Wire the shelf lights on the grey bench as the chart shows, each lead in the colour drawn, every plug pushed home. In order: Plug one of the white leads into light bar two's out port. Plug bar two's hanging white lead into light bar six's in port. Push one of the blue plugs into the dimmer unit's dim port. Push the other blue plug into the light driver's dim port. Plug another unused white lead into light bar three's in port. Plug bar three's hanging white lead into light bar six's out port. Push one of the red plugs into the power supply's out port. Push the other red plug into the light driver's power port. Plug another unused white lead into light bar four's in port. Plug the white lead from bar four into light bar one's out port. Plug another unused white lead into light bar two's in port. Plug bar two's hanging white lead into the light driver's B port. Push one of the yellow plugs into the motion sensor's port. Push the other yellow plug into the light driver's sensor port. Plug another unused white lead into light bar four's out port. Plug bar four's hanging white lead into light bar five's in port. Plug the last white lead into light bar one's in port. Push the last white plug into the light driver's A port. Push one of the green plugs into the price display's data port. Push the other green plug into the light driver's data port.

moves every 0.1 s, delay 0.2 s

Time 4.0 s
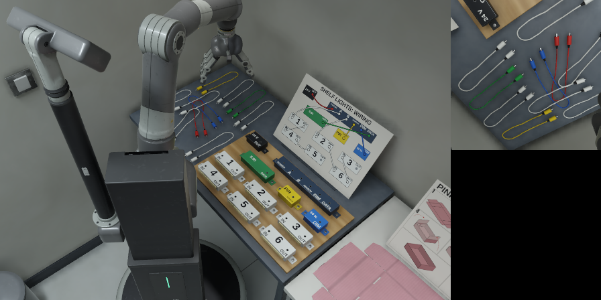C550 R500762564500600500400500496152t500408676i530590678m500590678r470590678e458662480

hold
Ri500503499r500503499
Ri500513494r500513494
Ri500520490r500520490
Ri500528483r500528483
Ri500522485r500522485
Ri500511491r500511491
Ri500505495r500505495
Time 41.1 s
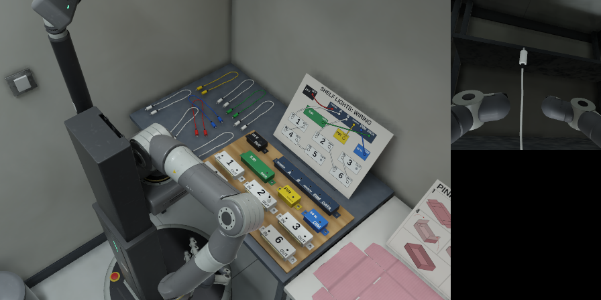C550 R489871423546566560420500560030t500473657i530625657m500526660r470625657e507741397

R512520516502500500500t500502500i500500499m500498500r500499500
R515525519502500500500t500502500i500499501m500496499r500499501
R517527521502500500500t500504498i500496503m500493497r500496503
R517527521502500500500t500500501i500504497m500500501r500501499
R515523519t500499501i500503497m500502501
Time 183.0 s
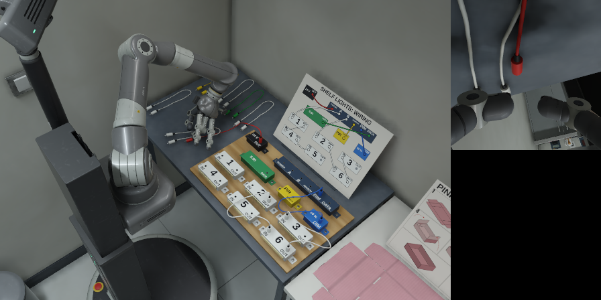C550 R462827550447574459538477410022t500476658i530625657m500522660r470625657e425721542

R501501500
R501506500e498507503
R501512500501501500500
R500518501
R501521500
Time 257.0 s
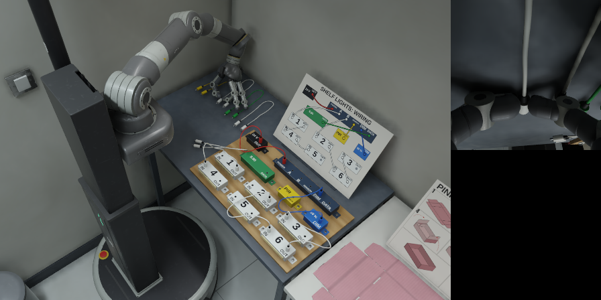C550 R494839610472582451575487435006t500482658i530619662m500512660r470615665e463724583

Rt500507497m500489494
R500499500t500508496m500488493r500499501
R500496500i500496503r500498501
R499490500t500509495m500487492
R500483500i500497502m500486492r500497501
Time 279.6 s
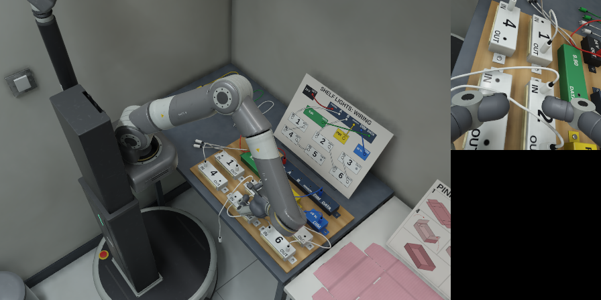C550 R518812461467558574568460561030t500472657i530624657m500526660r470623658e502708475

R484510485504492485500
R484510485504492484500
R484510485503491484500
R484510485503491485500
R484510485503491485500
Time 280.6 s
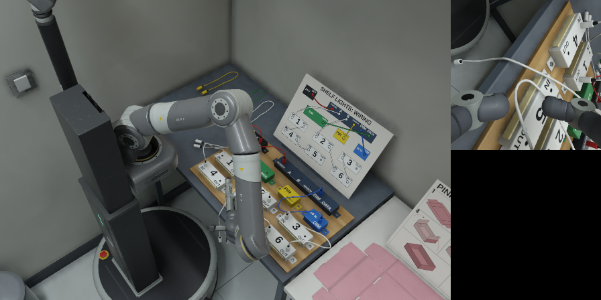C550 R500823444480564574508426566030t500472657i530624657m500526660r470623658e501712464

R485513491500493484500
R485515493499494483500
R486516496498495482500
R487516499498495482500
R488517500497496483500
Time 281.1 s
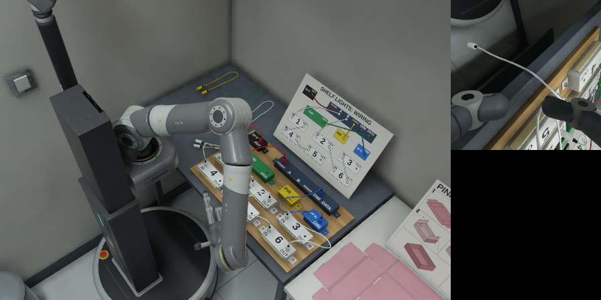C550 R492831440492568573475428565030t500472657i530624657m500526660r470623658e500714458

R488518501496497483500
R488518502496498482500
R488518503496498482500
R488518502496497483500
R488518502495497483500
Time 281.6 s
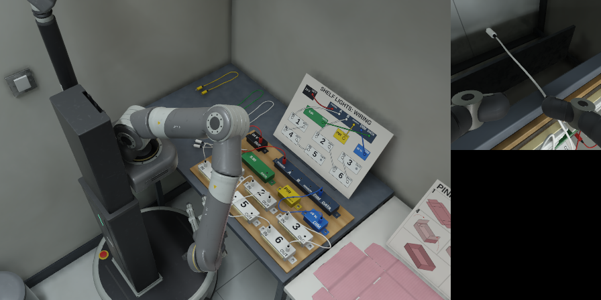C550 R486841440512572569448445566030t500472657i530624657m500526660r470623658e498716451

R488519503495498482500e496513481
R488519503494498483500
R488519502494498483500
R488519503494498483500
R488520502494498483500
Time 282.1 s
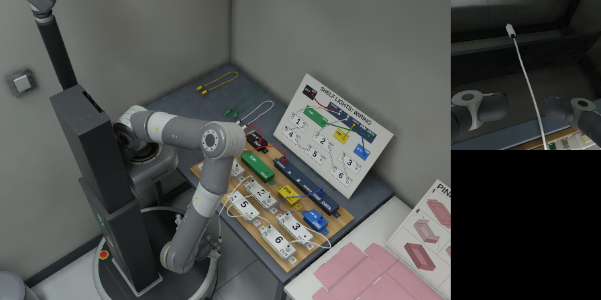C550 R480852441532571563431473567030t500472657i530624657m500526660r470623658e495724440

R490526502494498485500
R491531502495498488500
R495529501497499493500
R498523500
R499513501
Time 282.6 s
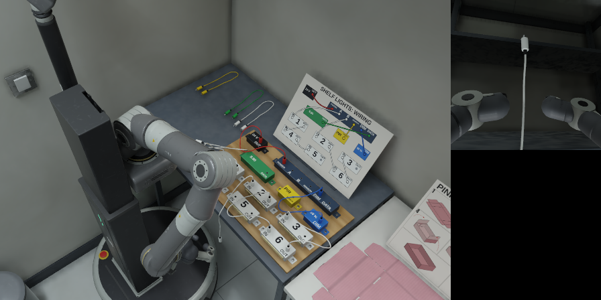C550 R474866443549565558424500565030t500472657i530624657m500526660r470623658e489739425

hold
hold
hold
R505508505t500502501
R511517512500500498500t500504500i500499502m500497499r500501499
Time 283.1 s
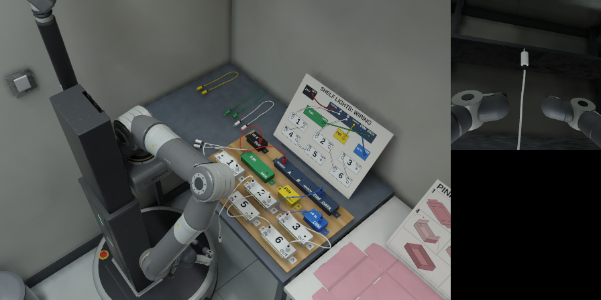C550 R474871443550565557424501565030t500472657i530624657m500526660r470623658e489742425

R516526519500500497500t500502500i500501500m500498500r500502498
R519531523500500497500t500502499i500499501m500497499r500501499
R519529523500500497500t500504499i500496503m500494498r500498502
R518524521500501497500t500500501i500500499m500500501r500503497
R515518518t500499501m500501501
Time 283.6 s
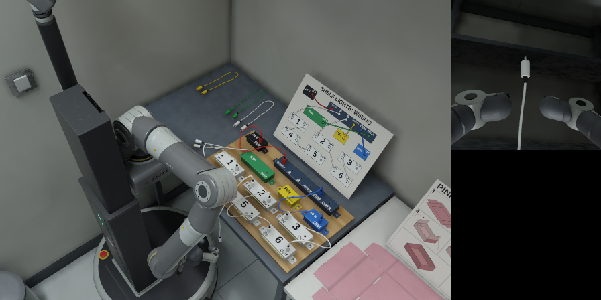C550 R482883452552563558424503565025t500475657i530624658m500523660r470622659e492754425

R514513516m500503501
R513510516500500500500i500502499
R511508514i500500501
R506504508i500500501
R502501503
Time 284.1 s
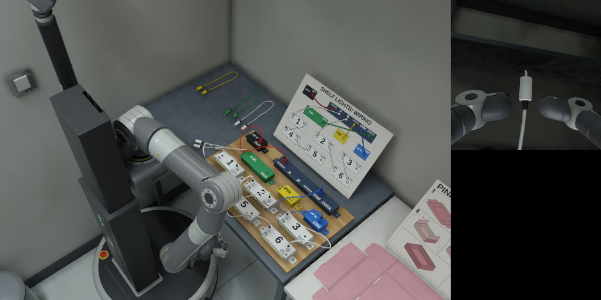C550 R490892461554561558424505565026t500475658i530625656m500523660r470622659e495760428

hold
hold
R500500500t500501500r500503497
R500501501t500504500m500496500
Rt500505500m500495500
Rm500495500r500503497
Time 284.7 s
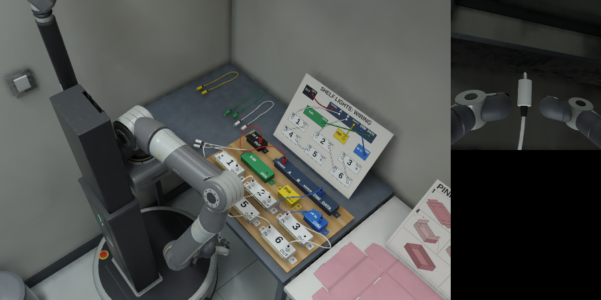C550 R492893463554562557425505565024t500475658i530624658m500523660r470622660e496761429

Rt500504500m500495500
Rm500495500
Rt500503500m500495500
Rt500504500m500495500
Rt500501500m500498500
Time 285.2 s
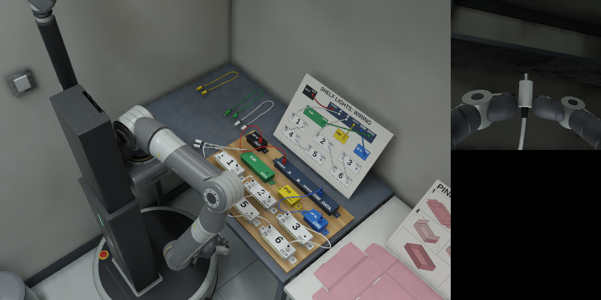C550 R492893463554562557425505565012t500481658i530624658m500515660r470621660e496761429

Rt500504497i500499500m500492496r500502498
Rt500509494i500496503m500484490r500499501
Rt500513491i500493506m500479486r500495504
Ri500493505r500493506
Rt500514492i500494504m500478486r500492506
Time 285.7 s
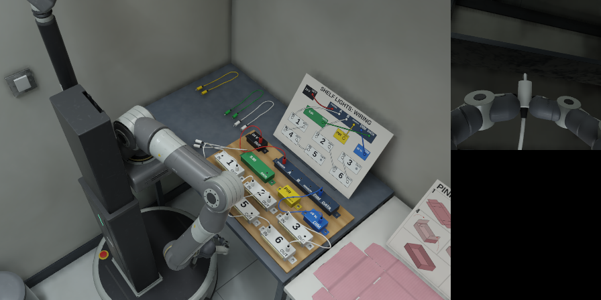C550 R492893463554562557425505565007t500483657i530616664m500513659r470618663e496761429

Ri500495504m500477486r500493505
Rt500514492i500492505
R499498500t500515492m500476485r500499501
R494492496499497501500t500515491
R487485491498495501500i500496502m500476484
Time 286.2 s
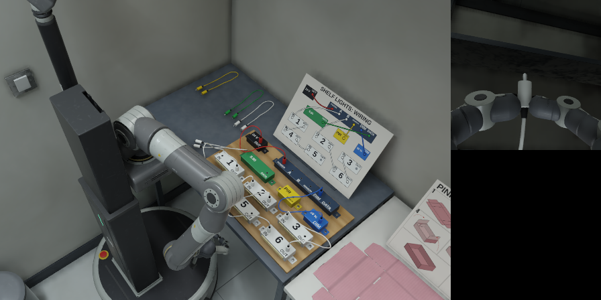C550 R491893463554562558425505565007t500483658i530606671m500513660r470607671e496761429

R480477486497492502500i500496502e505481508
R475471482496489503500i500496502e507476512
R474466480496488502500i500496502e507470512
R476461480495488501500
R486456482493489500500i500496501
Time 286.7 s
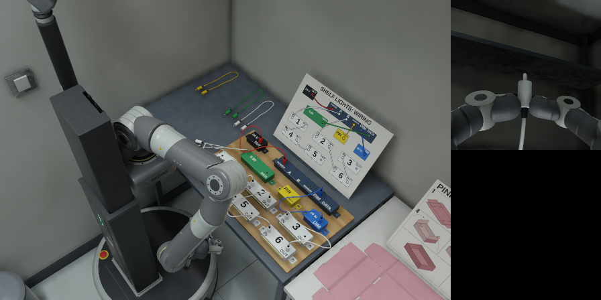C550 R480879455542567561415506552006t500483658i530600674m500513660r470608670e498748434

R497452486491491498500
R506450488489493496500i500497501
R510449489489493495500
R511449490489493495500
R511449490489494495500e491450542
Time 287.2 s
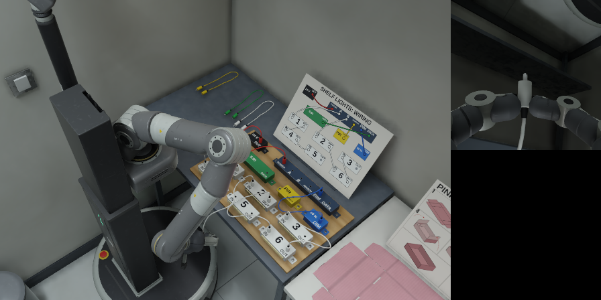C550 R478853446536577553408518535006t500483658i530596676m500513660r470608670e500721449

R510449492490495495500
R510449496493497496500
R508448501500502498500
R506449506506506499500
R505450510510509500500
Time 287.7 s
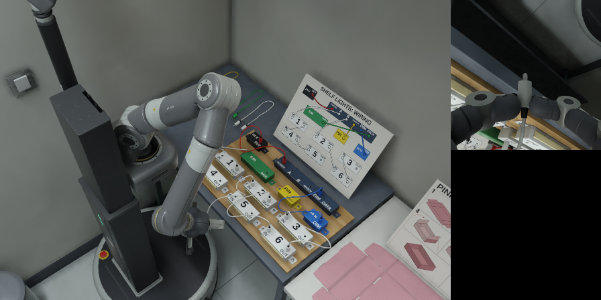C550 R483824443538581543408529527006t500483658i530595676m500513660r470608670e489694470

R504450513512510501500e462467518
R504450514514510501500e460470517
R505450515515510501500e455472515
R508450514514508501500e452474515
R513452514513506501500
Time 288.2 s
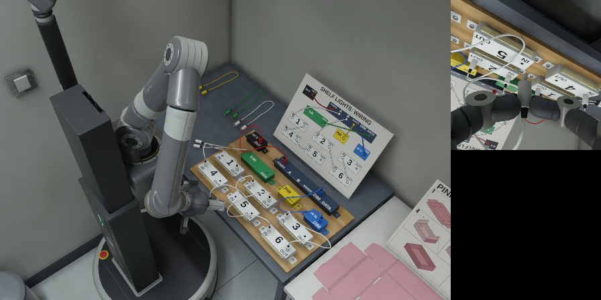C550 R486796450546572552415519550006t500483658i530595676m500513660r470608670e466675482

R521455513513502501500
R528457511512498500500
R535462510509495498500
R541467510507492497500
R545472509507490496500
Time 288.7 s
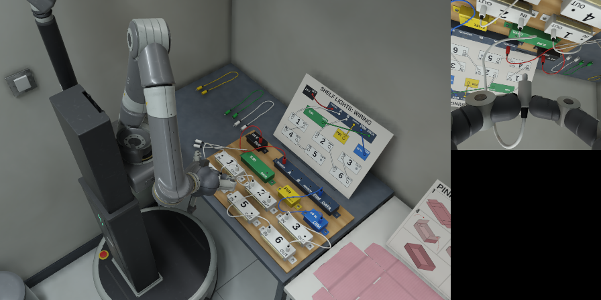C550 R498772456546561564416507554006t500483658i530595676m500513660r470608670e447668486

R548477509506489496500
R549481512504490497500
R547484518502491498500
R543491527498495501500
R540499534493498504500
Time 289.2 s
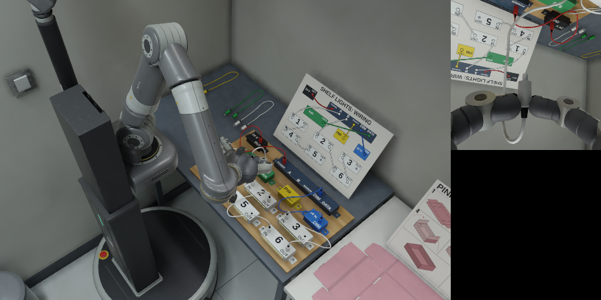C550 R524759463535554576408506538006t500483658i530595676m500513660r470608670e460672486

R538508535490496504500e509503524
R537516530488492503500
R537521520490488501500
R533521512492485498500
R530521506494484497500
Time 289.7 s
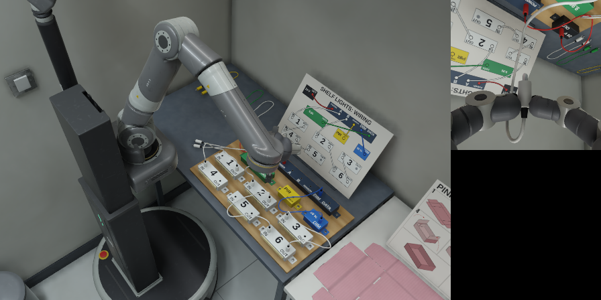C550 R545765479521569569403505523006t500483658i530595676m500513660r470608670e469676496

R529521505496484497500
R529521505497483497500
R529522505498483497500
R530529507499486498500
R530536509500491500500
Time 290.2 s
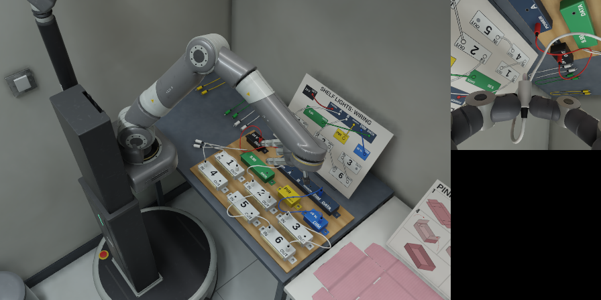C550 R561777481501574567401511489006t500483658i530595676m500513660r470608670e490691495

R522540510502500503500
R512541510503510505500
R505539511504515506500
R502538511504516506500
R500540510505513505500
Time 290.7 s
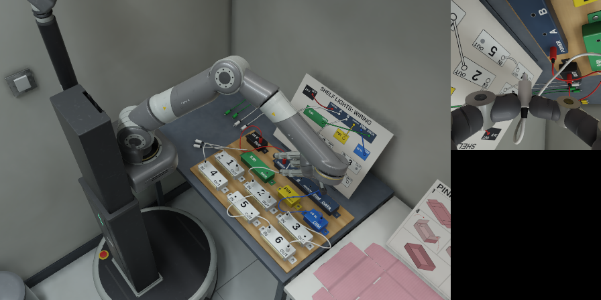C550 R571799487498571571400504493006t500483658i530595676m500513660r470608670e503706493

R497540511506508503500e512519501
R497533509505505501500e511518501
R497523506504503500500
R498511503
hold
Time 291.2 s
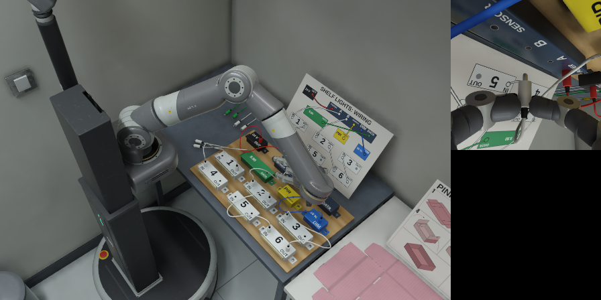C550 R570818492505563577400498508006t500483658i530595676m500513660r470608670e509715493

Rt500514492m500475483
R500500500
hold
hold
hold
hold
